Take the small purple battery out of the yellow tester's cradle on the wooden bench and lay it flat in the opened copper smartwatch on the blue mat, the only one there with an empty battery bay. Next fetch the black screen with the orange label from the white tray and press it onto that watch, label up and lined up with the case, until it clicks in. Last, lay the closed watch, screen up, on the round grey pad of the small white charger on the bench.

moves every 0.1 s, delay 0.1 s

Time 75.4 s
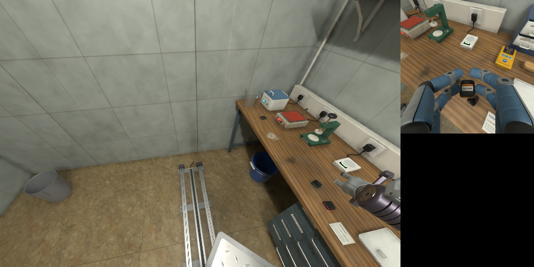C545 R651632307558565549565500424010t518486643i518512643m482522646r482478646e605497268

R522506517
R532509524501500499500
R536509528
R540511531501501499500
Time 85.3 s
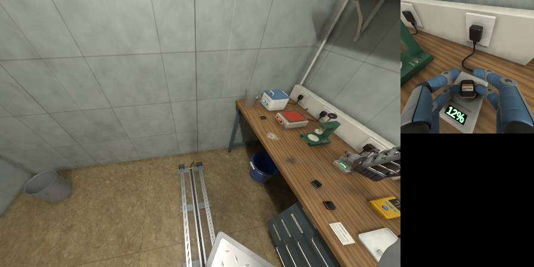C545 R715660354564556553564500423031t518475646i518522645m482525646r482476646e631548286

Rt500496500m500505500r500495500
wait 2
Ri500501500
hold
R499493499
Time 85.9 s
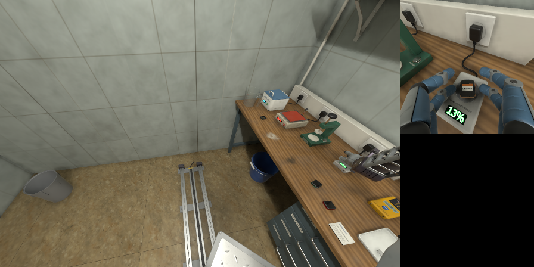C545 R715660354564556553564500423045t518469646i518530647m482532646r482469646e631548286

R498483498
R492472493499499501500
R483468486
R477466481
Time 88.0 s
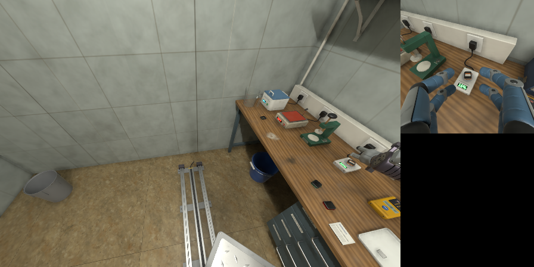C545 R698633340563557553565500424046t518469646i518531647m482532646r482469646e619516277

hold
hold
hold
hold
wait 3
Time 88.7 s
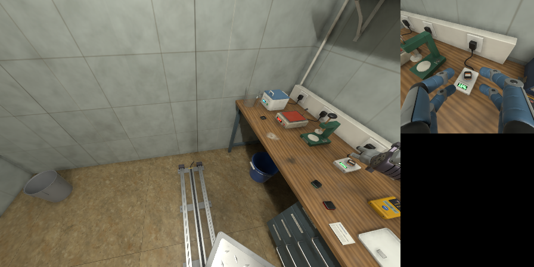C545 R698633340563557553565500424046t518469646i518531647m482532646r482469646e619516277

done
